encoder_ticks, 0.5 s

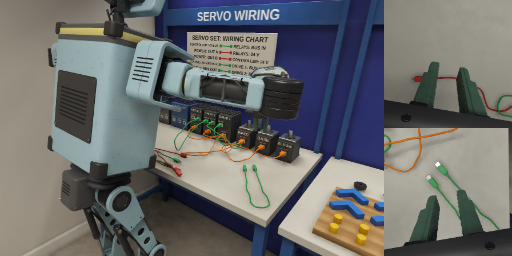R joints 81 85 -73 125 77 -72 33, 403 -401 217, 30 5 -95, 14 -99 -1, 25. L joints 107 86 -99 126 78 -71 34, 397 399 217, 29 -4 -96, -14 -99 0, 25. Torso joints 498. Base. Camera -522 -809 566, 72 60 -34, 64 -77 2
2975,3020,1223,3467,2928,1224,2421,25,3263,3025,922,3478,2936,1237,2433,25,498,0,0,2048

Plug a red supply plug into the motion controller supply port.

2976,3013,1223,3458,2928,1221,2419,25,3262,3017,920,3468,2937,1238,2431,25,498,-93,2,2048
